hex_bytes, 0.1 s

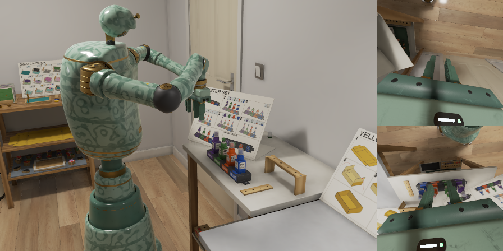R 31 436 1355, 1 100 0, -48 0 88, 33. L -18 583 1941, 1 100 0, -27 0 96, 24. Base. Camera 691, -1 33 94, 100 3 0

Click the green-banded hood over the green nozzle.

800800800800800800B35800800800800800800C887BD90B77D
